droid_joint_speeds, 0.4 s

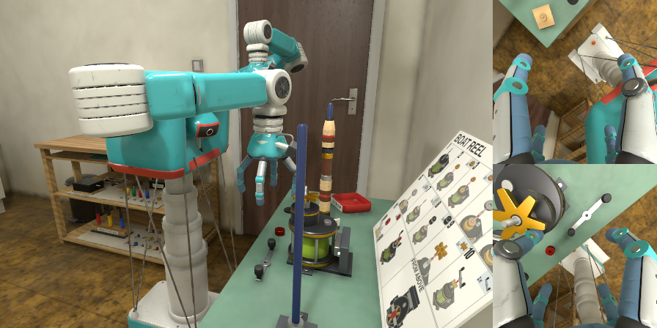R joints 72 71 -59 119 -87 93 63, 404 -276 149, 0 -1 -100, -100 -2 1, 101, tips 0 -58 123, 57 0 123, 0 57 123, -57 0 123. L joints 106 44 -55 123 -61 99 17, 274 83 307, 0 0 -100, 0 -100 0, 126, tips 0 73 123, 73 0 123, 0 -73 123, -73 0 123. Torso joints 364. Base. Camera 560 -841 372, -33 91 -27, 94 33 -2

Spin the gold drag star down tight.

[0.09, -0.25, -0.05, -0.44, -0.07, 0.05, -0.20, 0.21, 0.000, 0.000, 0.000, 0.000, 0.000, 0.000, 0.000, 0.000, 0.000, 0.000, 0.000, 0.000, 0.01, -0.01, 0.00, 0.00, 0.00, 0.00, 0.01, 0.00, 0.000, 0.000, 0.000, 0.000, 0.000, 0.000, 0.000, 0.000, 0.000, 0.000, 0.000, 0.000, 0.000, 0.000, 0.000, 0.000]
